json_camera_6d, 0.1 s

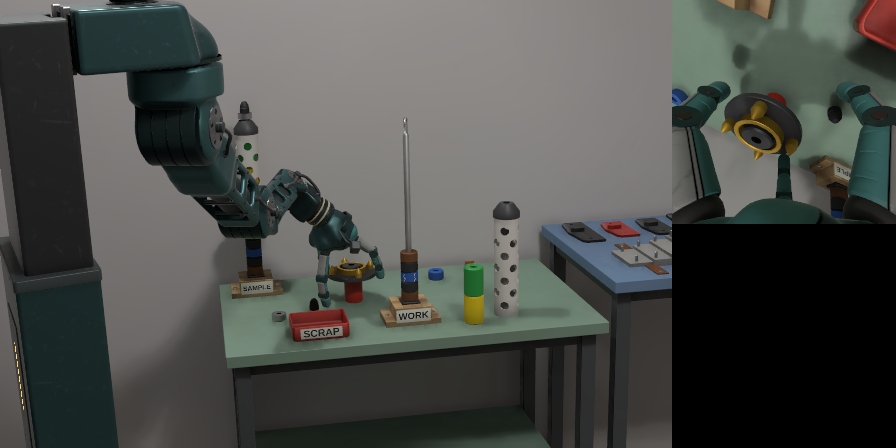R 15 114 2109, 20 84 50, -98 18 8, 134, tips 0 -75 152, 64 37 153, -65 38 153. Base. Camera 721, -4 -96 -26
{"arm": {"position": [0.015, 0.114, 2.109], "rotation": [0.019, 0.511, -0.860, -0.980, 0.180, 0.085], "gripper": 0.134, "thumb": [0.000, -0.075, 0.152], "index": [0.064, 0.037, 0.153], "middle": [-0.065, 0.038, 0.153]}, "base": [0.000, 0.000, 0.000]}

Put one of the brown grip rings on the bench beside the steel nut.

{"arm": {"position": [0.011, 0.109, 2.100], "rotation": [0.019, 0.511, -0.860, -0.980, 0.180, 0.085], "gripper": 0.134, "thumb": [0.000, -0.075, 0.152], "index": [0.065, 0.037, 0.153], "middle": [-0.066, 0.038, 0.153]}, "base": [0.000, 0.000, 0.000]}
